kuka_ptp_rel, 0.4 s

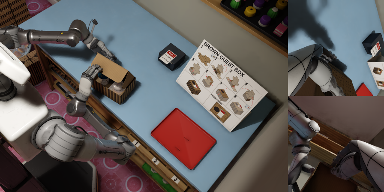R joints 31 19 -83 93 -96 -85 110, 491 64 999, 98 18 -2, 2 0 100, 0, tips 17 42 134, 24 56 135, 6 58 135, -11 56 131. L joints 32 45 -40 114 63 -58 138, 626 86 950, 12 -97 -22, -36 -25 90, 104, tips 9 10 133, 25 -110 136, 6 -113 135, -12 -114 131. Torso joints 771. Base. Camera -54 -621 2213, 42 29 -86, 67 -74 8

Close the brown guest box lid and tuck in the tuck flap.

R: PTP_REL {A1 2.02, A2 -2.59, A3 0.13, A4 -12.03, A5 -6.44, A6 -4.69, A7 9.38}
L: PTP_REL {A1 0.04, A2 -0.03, A3 0.00, A4 -0.11, A5 0.06, A6 0.01, A7 -0.07}
L: SET_ring({ring_x 0.5, ring_y 1.0, ring_z 0.2})
